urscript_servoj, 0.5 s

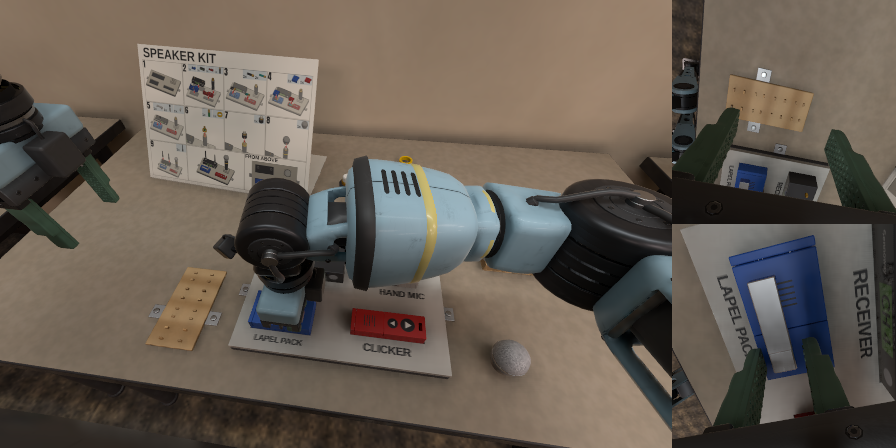R joints 113 -1 -91 96 -98 90 8, 390 96 55, 0 0 -100, 100 0 0, 30. L joints 133 73 -85 120 102 -104 -41, 415 359 212, 0 0 -100, 100 0 0, 69. Torso joints 361. Base. Camera 208 10 479, 66 9 -75, 13 -99 0
servoj([1.9660, -0.0254, -1.5881, 1.6798, -1.7086, 1.5681, 0.1345]) # right
rq_move(185) # right
servoj([2.3248, 1.2722, -1.4751, 2.0864, 1.7838, -1.8068, -0.7243]) # left
rq_move(95) # left
set_torso([0.361])
set_base([0.000, 0.000, 0.0000])

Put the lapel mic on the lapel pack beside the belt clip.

servoj([2.0152, 0.0732, -1.5256, 1.7842, -1.6417, 1.6230, 0.1966]) # right
rq_move(178) # right
set_base([0.000, 0.000, 0.0002])
